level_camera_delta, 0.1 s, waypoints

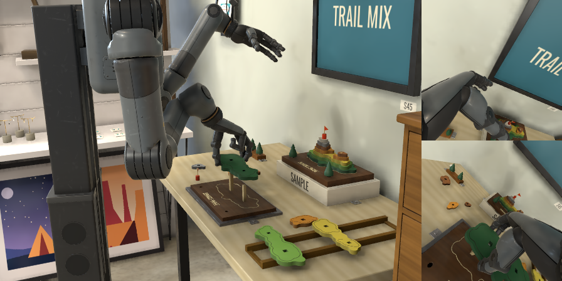R 46 448 1395, 4 100 -5, 89 -1 45, 71, tips 18 4 124, 28 91 125, 6 91 124, -14 43 56. L 189 161 1671, 51 54 -67, -71 -17 -68, 96, tips 17 13 122, 29 -106 123, 6 -107 125, -18 -107 121. Base. Camera 566, -1 27 96, 100 3 0

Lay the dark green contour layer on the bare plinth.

R498507500500499500485t502529497i499485500m500486498r500500500 L500500500 B500500500
